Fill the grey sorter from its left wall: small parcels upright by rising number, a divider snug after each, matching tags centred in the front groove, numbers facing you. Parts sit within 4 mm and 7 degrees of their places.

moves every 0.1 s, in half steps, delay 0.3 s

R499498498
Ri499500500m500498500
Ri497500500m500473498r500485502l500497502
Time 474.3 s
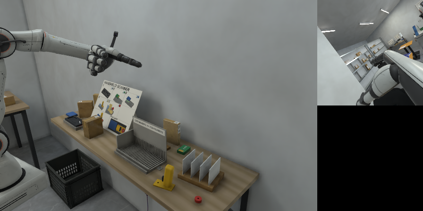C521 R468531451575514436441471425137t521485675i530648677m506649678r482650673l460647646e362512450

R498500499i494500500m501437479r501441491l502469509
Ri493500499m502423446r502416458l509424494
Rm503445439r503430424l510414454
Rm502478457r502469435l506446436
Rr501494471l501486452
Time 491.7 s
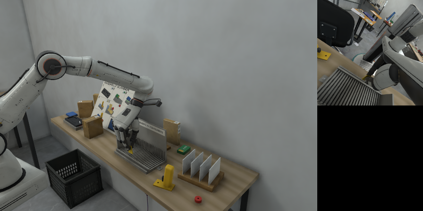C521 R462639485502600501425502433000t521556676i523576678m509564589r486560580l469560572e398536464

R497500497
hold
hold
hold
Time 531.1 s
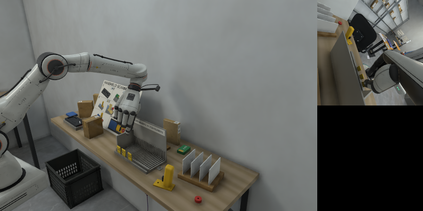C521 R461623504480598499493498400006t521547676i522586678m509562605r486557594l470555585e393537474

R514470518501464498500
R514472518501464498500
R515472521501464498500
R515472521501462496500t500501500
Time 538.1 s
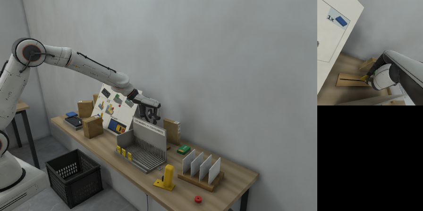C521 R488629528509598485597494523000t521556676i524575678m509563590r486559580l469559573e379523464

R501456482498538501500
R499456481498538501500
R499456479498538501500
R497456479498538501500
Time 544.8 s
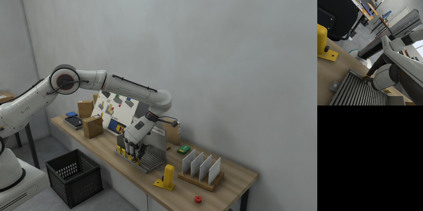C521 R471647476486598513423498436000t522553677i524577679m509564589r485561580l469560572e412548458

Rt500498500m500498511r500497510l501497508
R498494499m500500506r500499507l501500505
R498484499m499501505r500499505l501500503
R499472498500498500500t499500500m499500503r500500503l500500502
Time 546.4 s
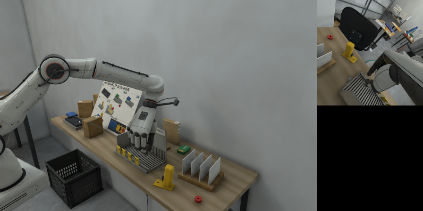C521 R487634472503599510462510408004t521548677i523584679m509562605r486557594l469555584e401536458

R537488487499466481500
R537486487499466481500
R537486487501466482500
R537488487501468482500
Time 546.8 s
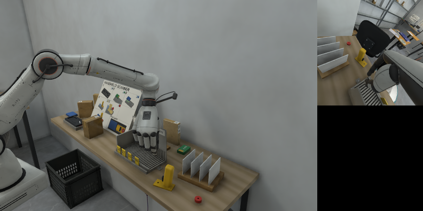C521 R496632470512599511488513402004t521548677i523584679m509562605r486557594l469555584e397531456

R537488487499468481500
R537488487499468481500
R537488487498466483500
R537488485499466481500
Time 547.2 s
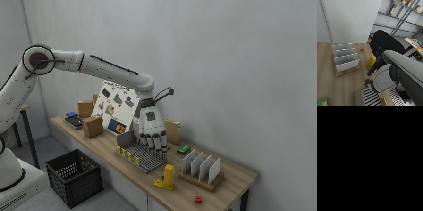C521 R504630468520597515512513402004t521548677i523584679m509562605r486557594l469555584e393527453

R537490485501468482500
R537492485501468482500
R539496485499468481500
R539498485499466481500
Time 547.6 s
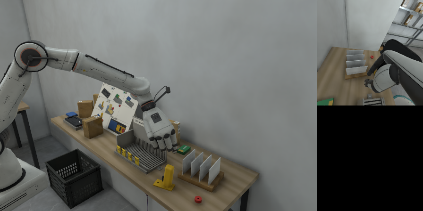C521 R514628466528594521541508409004t521548677i523584679m509562605r486557594l469555584e389523448

R535500486500470484500
R528504487502476486500
R521504491501482488500
R512502493500488492500
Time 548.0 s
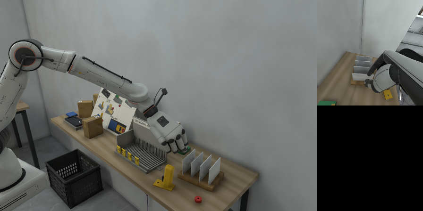C521 R523627464532591527561502421004t521548677i523584679m509562605r486557594l469555584e389523445

R505500495
hold
hold
hold
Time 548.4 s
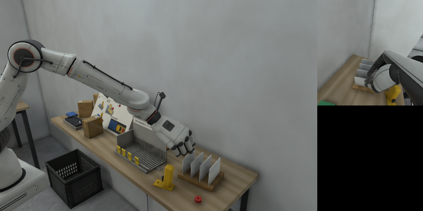C521 R528628462534588532572497431004t521548677i523584679m509562605r486557594l469555584e391523443

hold
hold
hold
R501504504
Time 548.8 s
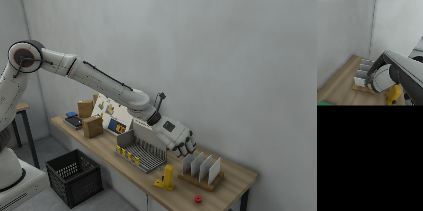C521 R528628462535588532572497431004t521548677i523584679m509562605r486557594l469555584e391523442

R504514507
R506524508
R505530505
R501528502502500501500
R499520502
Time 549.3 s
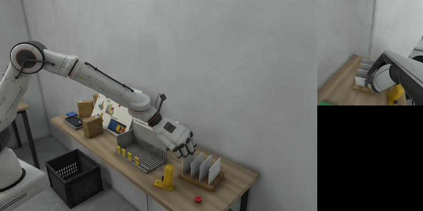C521 R529632463535588532572497431004t521548677i523584679m509562605r486557594l469555584e393525443

R498508499
hold
hold
Rt500503500i500496500
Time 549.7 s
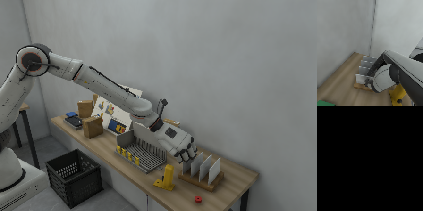C521 R530636464534588533572498431004t521548677i523584679m509562605r486557594l469555584e396527444

Rt500505500i500494500
Rt500505500i500493500
Rt500505500i501493499
Rt500505500
Rt500502500i500498500
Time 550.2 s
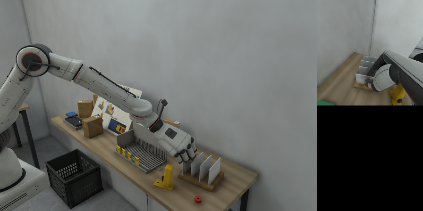C521 R530637464534588533572498431000t521552677i523580679m509562605r486557594l469555584e396527444

Rt501504498i501494498r500500499
Rt501508497i502489496m500500496r500500496l501501497
Rt501512496i502486495l501501496
Rt501512496i502488496m500500495r500500496
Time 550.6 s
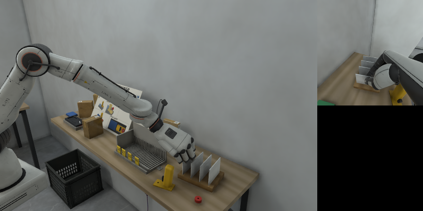C521 R530637464534588533572498431000t521555677i523577679m509562605r486557594l469555584e396527444

Rt501512496m500500496r500500496l501501496
Rm500500496r500501496
Rm500500496r500501496l501501497
R498494499m500500496r500501496l500501497
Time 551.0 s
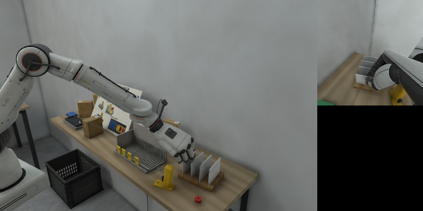C521 R530637464534588533572498431000t521555676i523574678m509562600r486557589l470556580e396527444

R498484499m500500496r500501496l500501497
R494470498m500500496r500501496l500501497
R477456500m500500496l500501497
R456448501500502500500m500501496r499502498
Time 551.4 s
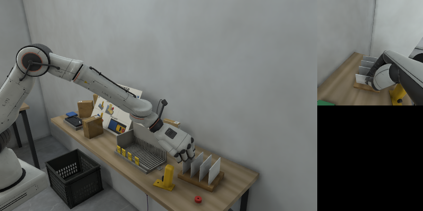C521 R530636464534588533572498431000t521555676i524574678m509563595r486558585l470558577e396527444

R428450500500504500500
R404456502500504500500
R393462507500506500500r500502499
R391468513499506502500
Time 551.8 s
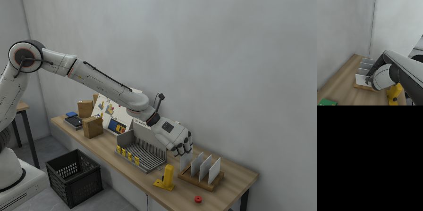C521 R526628464535588533571497430000t521555676i524574678m509563590r486559581l469559573e389522443

R393474528501504502500
R396480541501504502500
R403484553499504502500
R407488564499504502500
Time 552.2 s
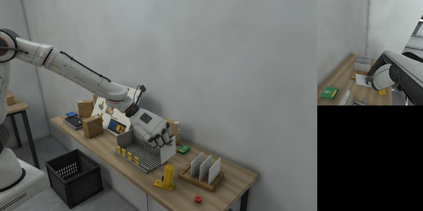C521 R504619465538587531568497427000t521555676i524574678m509564589r486561580l469559572e370513441

R414494575501504502500
R420500583501504504500
R428508586501504504500
R431516589501504502500
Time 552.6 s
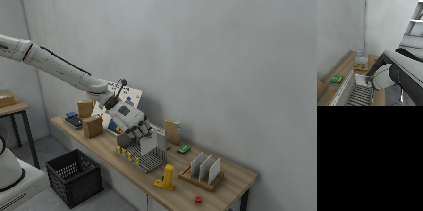C521 R481615477540587530565496424000t521555676i524574678m509564589r486561580l469559572e352509438

R441520584501504502500
R452518574501502502500
R467516555501502502500
R481512534
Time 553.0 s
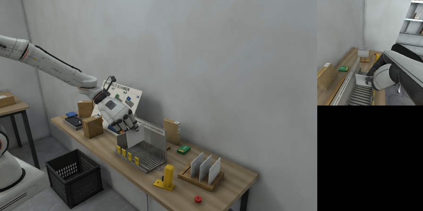C521 R467616494541587528561496421000t521555676i524574678m509564589r486561580l469559572e352509441

R490506516
R497500505
hold
hold
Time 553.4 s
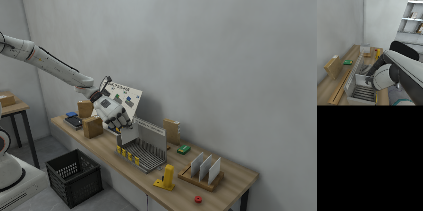C521 R459620506542587527559497420000t521555676i524574678m509564589r486561580l469559572e354510447

hold
hold
hold
hold
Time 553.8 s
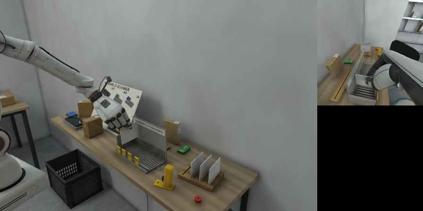C521 R459620507541587528560497420000t521555676i524574678m509564589r486561580l469559572e354510447

Rt503512496
R501500498
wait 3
R500500500
R500502500
R498504499502502501500
R498506499
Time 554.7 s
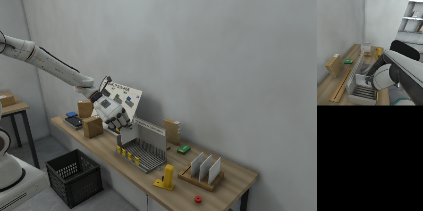C521 R459620506541587528560497420000t522555676i524574678m509564589r486561580l469559572e354510447

R498508501501502498500
R498506501
R498506499
R500508500
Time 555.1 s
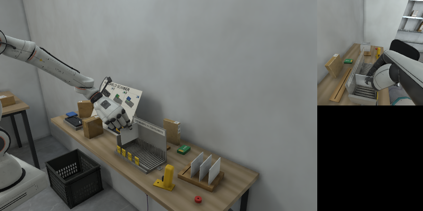C521 R459621507541587528559498419000t522555676i524574678m509564589r486561580l469559572e355510447

R502510501
R502508501
R502508501
R502508501
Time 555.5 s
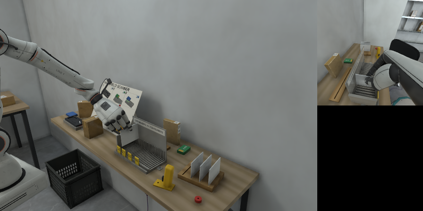C521 R459623507542586528559497419000t522555676i524574678m509564589r486561580l469559572e356511449

R502510501
R502508499
R502508499
R501508498
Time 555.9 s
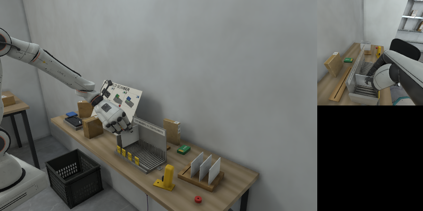C521 R460626508542586528559498419000t522555676i524574678m509564589r486561580l469559572e357511451

R501510498
R503510497
R503510497
R502510499
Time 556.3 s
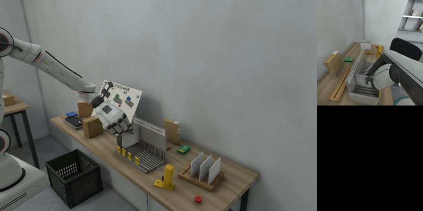C521 R460628508542586528559498419000t522555676i524574678m509564589r486561580l469559572e358512451

R500508500
R499508502499502502500
R499508504
R501508504498500501500
